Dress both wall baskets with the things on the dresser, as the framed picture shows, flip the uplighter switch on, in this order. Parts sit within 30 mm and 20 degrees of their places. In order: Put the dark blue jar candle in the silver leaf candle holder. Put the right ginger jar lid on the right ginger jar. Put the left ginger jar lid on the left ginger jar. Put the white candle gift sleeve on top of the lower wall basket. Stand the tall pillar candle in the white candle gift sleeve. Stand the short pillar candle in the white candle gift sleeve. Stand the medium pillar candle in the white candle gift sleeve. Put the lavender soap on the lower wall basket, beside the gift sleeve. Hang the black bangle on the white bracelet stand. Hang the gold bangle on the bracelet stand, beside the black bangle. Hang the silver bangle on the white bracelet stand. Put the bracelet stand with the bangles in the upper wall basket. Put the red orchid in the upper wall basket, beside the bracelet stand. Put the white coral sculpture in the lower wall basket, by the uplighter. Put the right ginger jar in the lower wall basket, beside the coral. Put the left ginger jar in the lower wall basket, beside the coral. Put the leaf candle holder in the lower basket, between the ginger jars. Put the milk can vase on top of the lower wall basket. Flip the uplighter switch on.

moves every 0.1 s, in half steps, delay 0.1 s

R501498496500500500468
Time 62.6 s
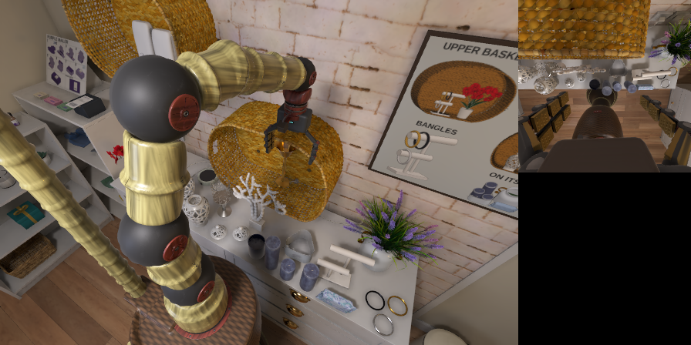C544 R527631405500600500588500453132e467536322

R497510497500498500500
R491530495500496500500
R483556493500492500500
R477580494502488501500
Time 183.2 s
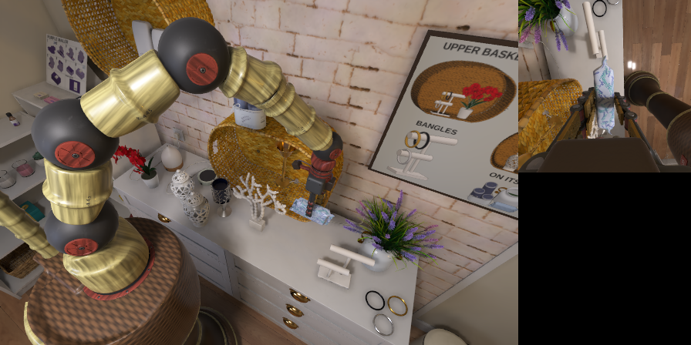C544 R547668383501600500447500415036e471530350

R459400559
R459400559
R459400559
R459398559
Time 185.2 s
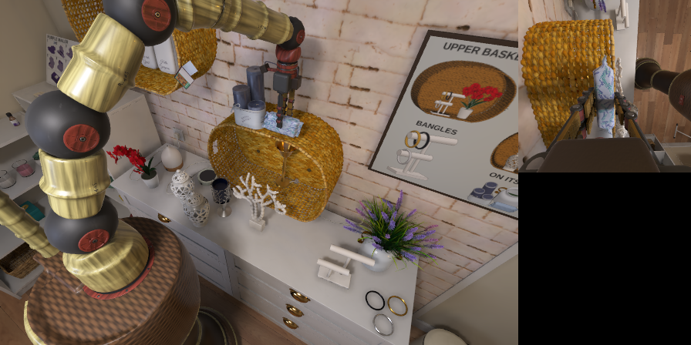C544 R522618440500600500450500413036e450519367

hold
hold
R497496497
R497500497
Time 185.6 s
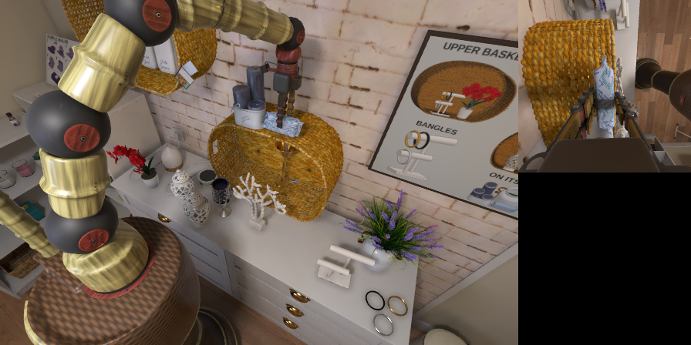C544 R523618440500600500450500413036e451519367

R497506497
R497508497
R496506499
R498504499
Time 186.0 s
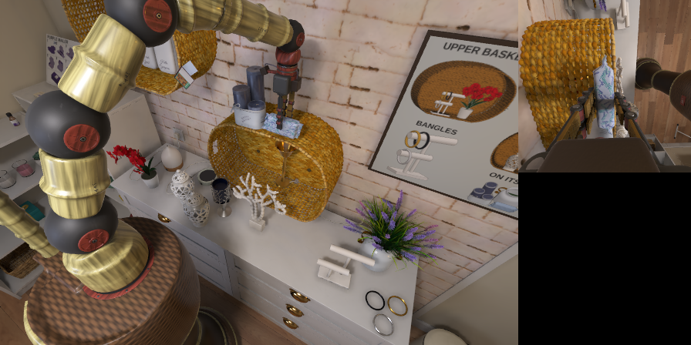C544 R522620440500600500450500413036e451519367

R498502499
R497502497
R497502497
R497494497
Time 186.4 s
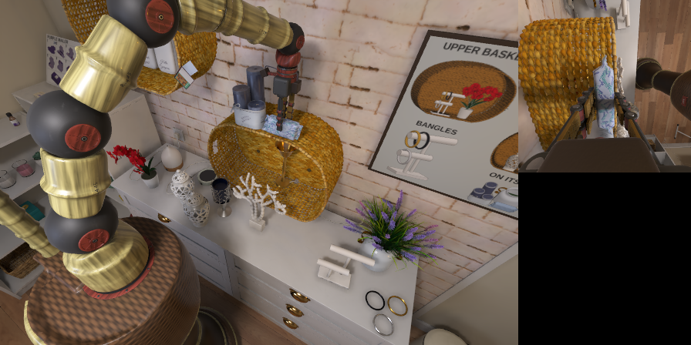C544 R523621440500600500450500413036e451520367

hold
hold
hold
hold
hold
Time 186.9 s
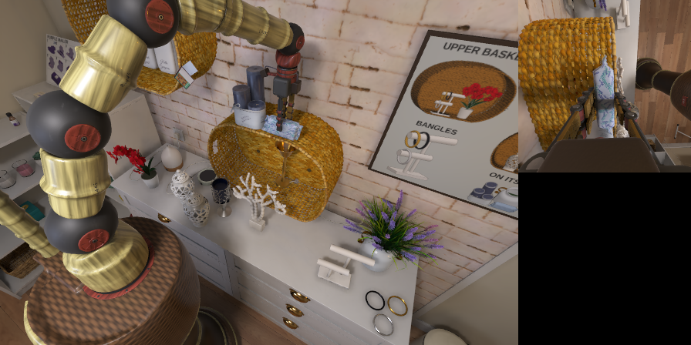C544 R523621440500600500450500413036e451520367

R497494497500500500518
R497496497
hold
hold
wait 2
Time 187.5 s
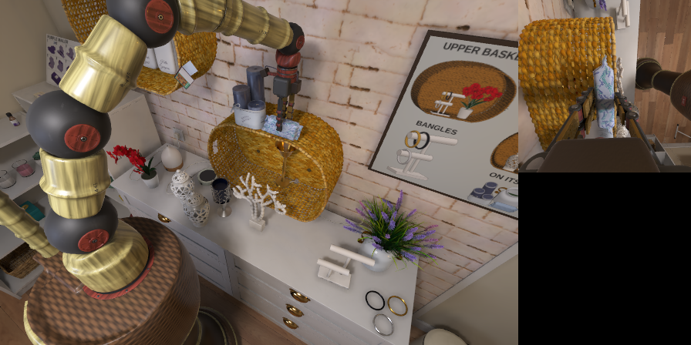C544 R523621440500600500450500413042e451520367

hold
hold
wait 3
R495498497
hold
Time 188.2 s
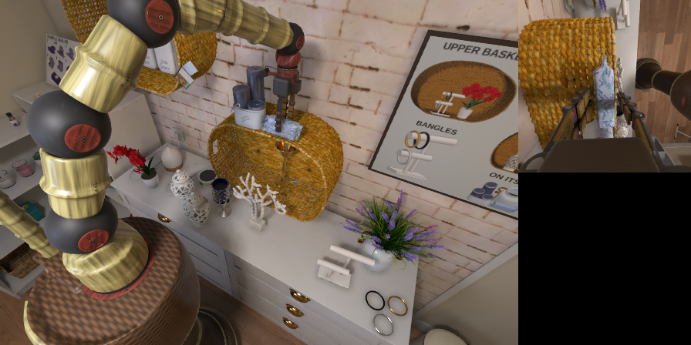C544 R522621440500600500450500413054e451520367

hold
R499492498
R499476498
R499456498
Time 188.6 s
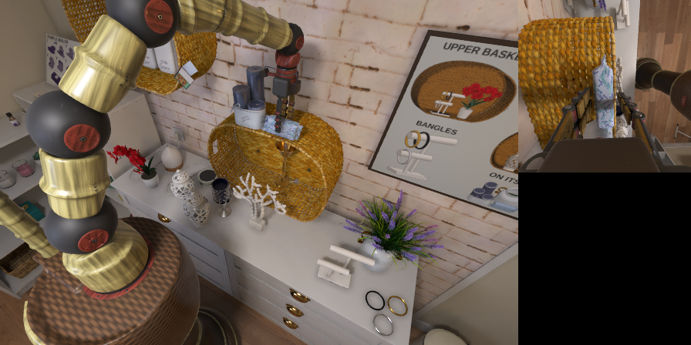C544 R522621440500600500450499413054e451520367

R495440495
R493438488
R489450470500502500500
R484466452
